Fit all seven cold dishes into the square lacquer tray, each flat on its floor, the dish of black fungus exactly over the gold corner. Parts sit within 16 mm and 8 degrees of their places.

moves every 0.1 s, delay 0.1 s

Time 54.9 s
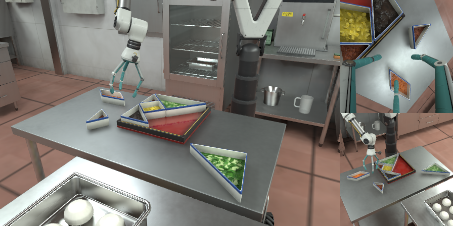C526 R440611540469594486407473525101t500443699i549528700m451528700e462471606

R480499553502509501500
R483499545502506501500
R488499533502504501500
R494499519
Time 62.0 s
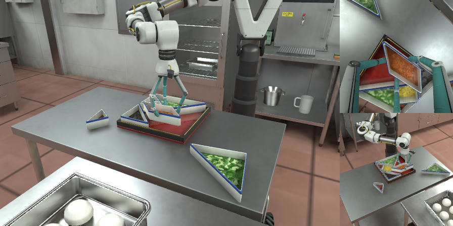C526 R495610479500600499407500536072t500462698i540524700m464522699e465533563

Rt501511498m526492495
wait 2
R503501500501499501500
R505505499
R505509499
R503511499t501510499i470489494m526493495
R500512500
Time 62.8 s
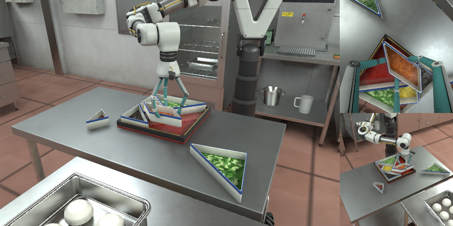C526 R496612478499600500406499535072t500462698i540524700m464522699e466535562

R500513501
R500514501t501510499m526493495
R501514501t501510499
R500513500t501510498
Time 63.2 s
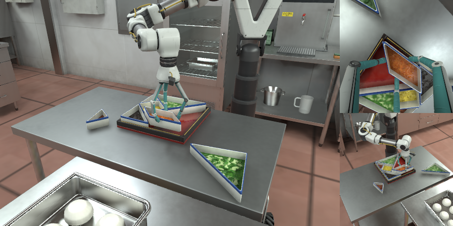C526 R495617478499600500406499535072t500462699i540525700m464523699e467537562

R500512499t501509498
R500510499t501509498
R500508499t501509499m526494495
R500505500t501509499
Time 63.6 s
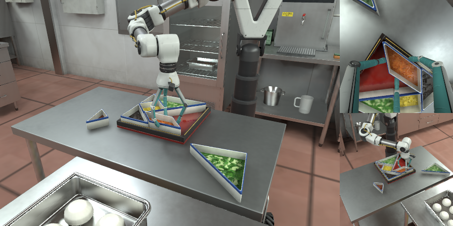C526 R495621477499600500406499535072t500462698i540525700m464523699e467538561

R501503500t501509499
Rt501509499
Rt501509499
Rt501509499
